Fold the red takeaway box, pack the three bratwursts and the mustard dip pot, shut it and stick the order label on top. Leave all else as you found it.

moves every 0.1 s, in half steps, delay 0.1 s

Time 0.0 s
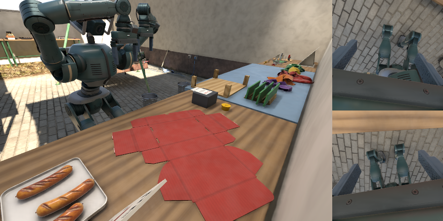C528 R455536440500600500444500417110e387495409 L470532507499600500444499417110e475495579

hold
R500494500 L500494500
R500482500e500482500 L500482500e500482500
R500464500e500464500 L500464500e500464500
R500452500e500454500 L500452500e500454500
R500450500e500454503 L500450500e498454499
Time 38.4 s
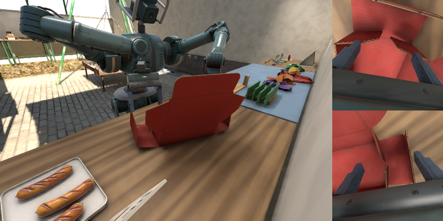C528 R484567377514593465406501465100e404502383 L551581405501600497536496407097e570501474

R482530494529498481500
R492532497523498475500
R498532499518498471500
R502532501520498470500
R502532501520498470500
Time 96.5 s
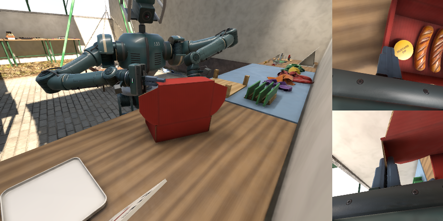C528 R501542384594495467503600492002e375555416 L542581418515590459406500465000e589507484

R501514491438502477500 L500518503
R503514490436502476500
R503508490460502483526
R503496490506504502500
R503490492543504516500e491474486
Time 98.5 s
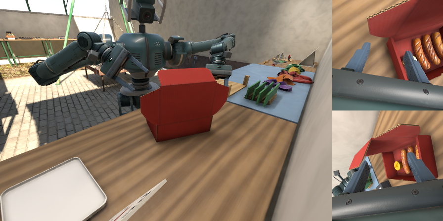C528 R479542383579557477439575473072e371547416 L559561407489577437401500516069e597513509

R487534481449470550500 L503494492
R498540479449470550500
R508550471449468550500
R519560467449468550500
R521552471459474539500
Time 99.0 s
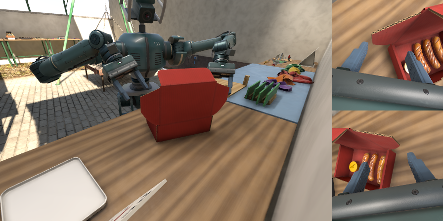C528 R478553377556575465431520431072e378542411 L560560404489576436401500517072e597511507

R513526485478486521500
hold
R497500500
hold
R513500492 L501500486
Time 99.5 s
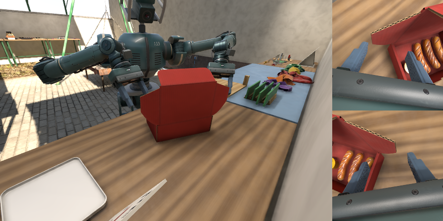C528 R480558374549577459436500423072e383542408 L560560404489576436401500517072e597511507

R544498477 L499500457502502501500
R554500470498500499474 L499502447502502501474
R532502479 L502502467
R504500491 L504498491
R495498496 L504496501
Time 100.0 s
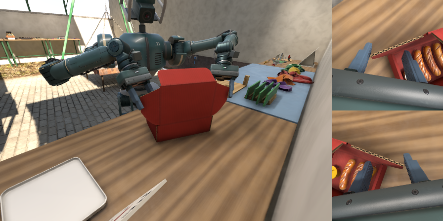C528 R488558369549576459436500423055e391543405 L560560396489577437402500518054e595509499

R493500500501500498484 L505500504499500502486
R491500509 L501502513
R493500520500500500489 L493502520500500500489
R492500524 L491502523
R497502528 L485502524
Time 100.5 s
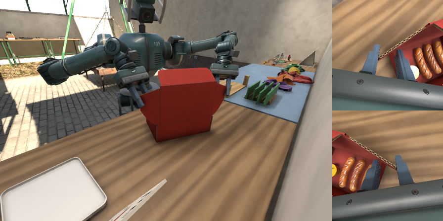C528 R485558371549576458435500424029e389543406 L561560399489577437401500517030e596510502

R501500533 L480502525
R507500537 L472500524
R512500541 L465500524
R518500543501498498511 L460502521500500500511
R524502542 L458502517e496488495
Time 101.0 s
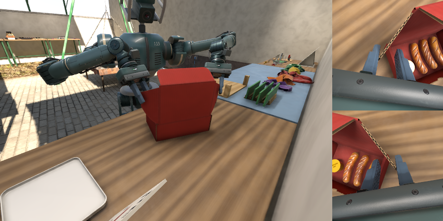C528 R485558379549576458435500424030e388543406 L555560406489577437401500517029e596511505

R527502542 L455502514e494482491
R529500541 L453502513
R532500538 L453502508
R535500530 L453502500499502502500
R541500522 L454502491
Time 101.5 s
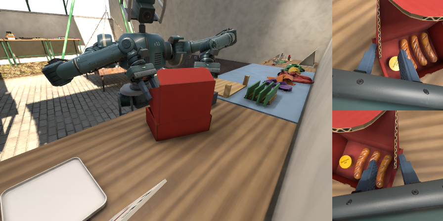C528 R492558389549576458435500424041e394543404 L544560408490577437401500517041e595507502

R545498513 L456500483
R519496504504500498540 L481498491504500505540
R462492497514502498540 L531494522511498513540
R416488493530506497540 L572488547519494521540
R401482490544510495540 L586482555529490531540
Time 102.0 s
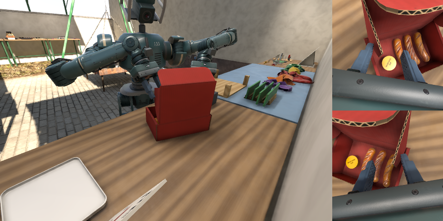C528 R493557391550579463434506425054e398542403 L542560410485579440401493515058e594506499

R415480488555512493540 L575480547538488540540
R440482484561512490540 L554480527543488546539e504508518
R463484483566514491534 L537482510545488550500e497496483
R480486480566514491500 L526482499545488550500
R490486480566514491500 L520486492545488550500
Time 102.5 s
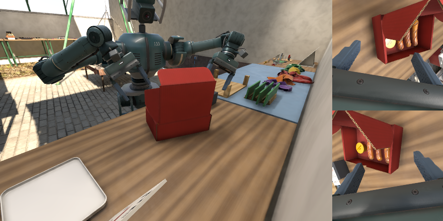C528 R476552387554584501429547447099e383542408 L558555418458584467412453495103e597511510

R495486479566514491500 L515486486545486550500
R509490474565514493500 L507490473544486549500
R530494465560512492500 L497492453540488547500
R555498456555512493500 L488498432538488543500
R573500447549512494500 L478502415535490537500e450522382
